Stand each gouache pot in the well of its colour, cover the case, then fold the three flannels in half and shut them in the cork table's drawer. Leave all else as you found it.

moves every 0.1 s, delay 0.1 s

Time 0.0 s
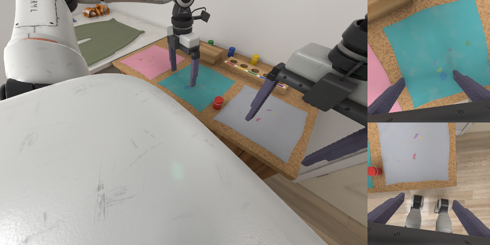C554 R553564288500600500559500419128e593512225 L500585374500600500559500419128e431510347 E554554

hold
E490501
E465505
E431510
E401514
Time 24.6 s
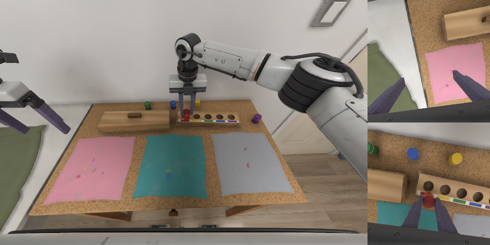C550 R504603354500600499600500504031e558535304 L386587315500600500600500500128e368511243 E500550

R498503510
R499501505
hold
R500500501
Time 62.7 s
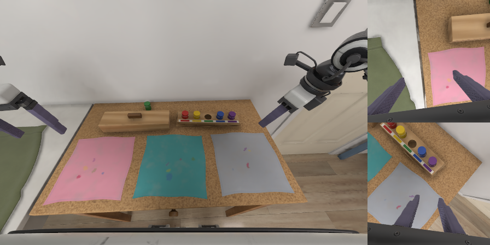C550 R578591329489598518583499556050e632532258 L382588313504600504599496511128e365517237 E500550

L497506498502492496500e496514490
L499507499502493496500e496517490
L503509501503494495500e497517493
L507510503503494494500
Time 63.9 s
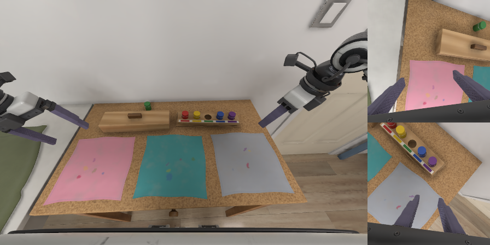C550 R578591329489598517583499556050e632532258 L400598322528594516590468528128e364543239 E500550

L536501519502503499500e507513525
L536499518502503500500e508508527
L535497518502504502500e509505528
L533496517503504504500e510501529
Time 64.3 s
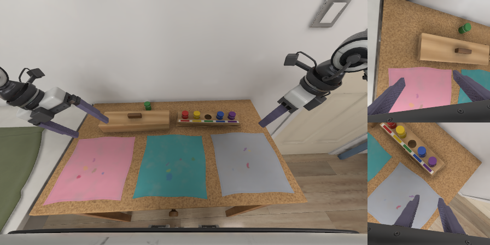C550 R578591329489598518583499556050e632532258 L416599330530594518591467523128e368548251 E500550

L531494517503504505500e510496528
L529492516504505506500e512494529
L527490515504505507500e511491526
L523489514505504507500e511488524
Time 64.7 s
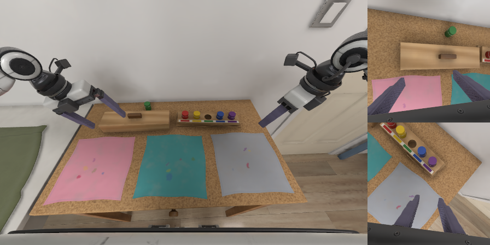C550 R578591329489598518583499556050e632532258 L430596337523595520595474515128e373545264 E500550

L520488513505503507500e511486522
L517488512505503508500e511485520
L514487511505503508500e510484517
L512488510506502507500e510484515
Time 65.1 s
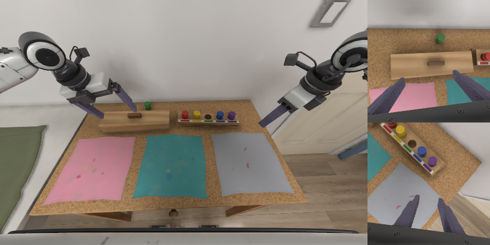C550 R578591329489598518583499556050e632532258 L438591343512596527599485509128e378539273 E500550

L509489509505502507500e508484512
L507489508505502506500e508486511
L505490507504501506500e508488509
L504492506503500505500e506489507
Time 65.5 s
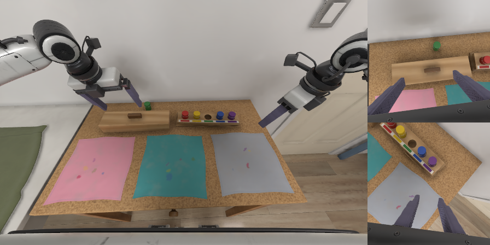C550 R578591329489598517583499556050e632532258 L442585347503594534600495505128e382532278 E500550

L503493505503500504500e506491506
L502495503e503494503
L501497501501501501500
hold
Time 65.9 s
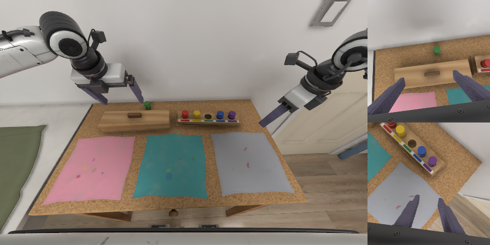C550 R578590329489598518583499556050e632532258 L443582348499593537600500505128e383529280 E500550

L500501500
hold
hold
L501501502500500500496
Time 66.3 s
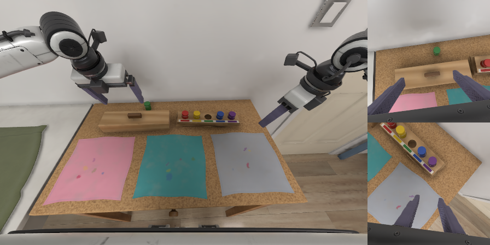C550 R578591329489598518583499556050e632532258 L443583349499593537600500504128e383529280 E500550

L502502505500500500486
L504505510500501500500
L505507515501502500470
L506510519501502500500
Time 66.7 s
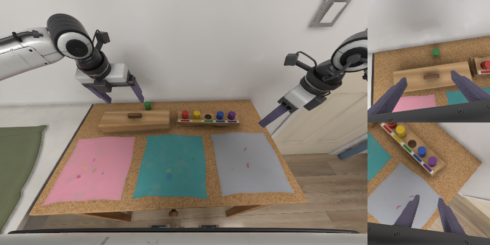C550 R578591329489598518583499556050e632532258 L444585353499593538600500503098e386530282 E500550

L508512522501502500486
L508514524501502500500
L508515524501502500488
L508516522501502500500
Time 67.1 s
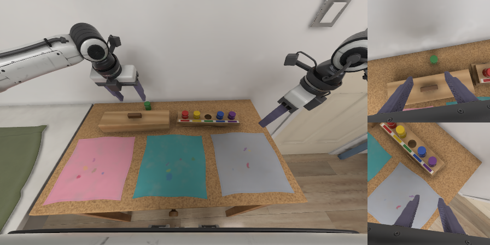C550 R578591329489598518583499556050e632532258 L448591363500592538600500500072e392533287 E500550

L508517521501501500490
L507518521501501500500e514506510
L506519520501501500493e513504509
L505518519e514506509
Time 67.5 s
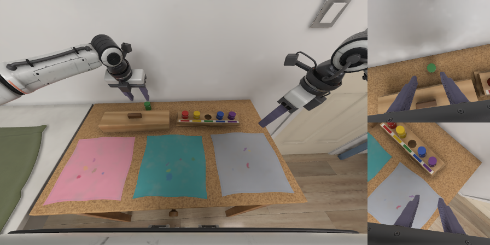C550 R578590329489598518583499556050e632532258 L451598372501592539600500498055e398536292 E500550

L505518517501500500496
L505516514
L504515510
L502510507
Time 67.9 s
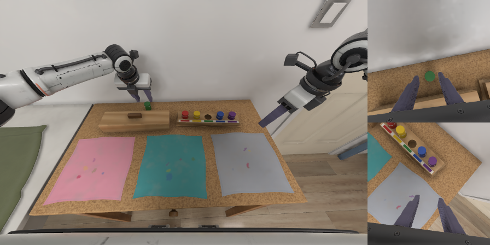C550 R578591329489598518583499556050e632532258 L453606378501592539600500498051e404540295 E500550

L501506504
L500502502
hold
L500500500
hold
L500501500
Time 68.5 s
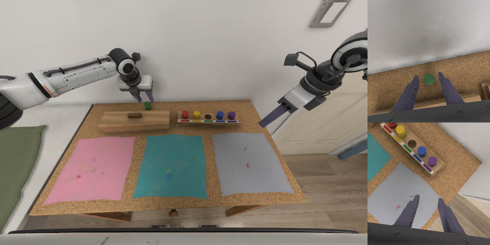C550 R578591329489598518583499556050e632532258 L454608379501592539600500498051e405541295 E500550

L500504500
L500508500500500500497
L500514500
L500518500499500500496
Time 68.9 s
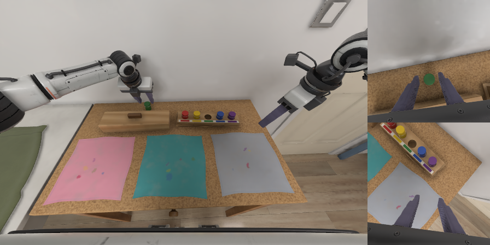C550 R578591329489598518583499556050e632532258 L453611379501592539600500498051e405542295 E500550

L500515501
L500510501
L500505500
hold
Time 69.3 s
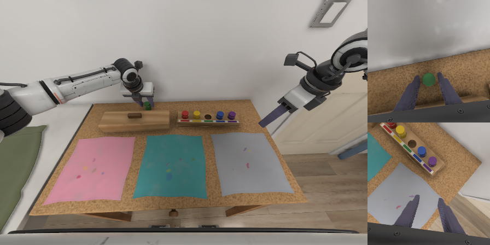C550 R578591329489598518583499556050e632532258 L453616380501592539600500498047e406545296 E500550

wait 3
L500500500500500500497
hold
hold
L500500500500500500497
